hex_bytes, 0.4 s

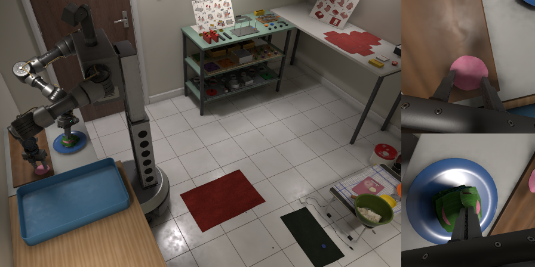R -794 1317 1412, -12 94 -32, -33 -34 -88, 3. L -882 1338 1187, 0 100 0, 100 0 -6, 47. Base. Camera 1376, 0 67 74, 100 -1 0

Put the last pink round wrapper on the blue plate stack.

8007E18BCB897FB804F637FC7FB88E80080080092A800800800
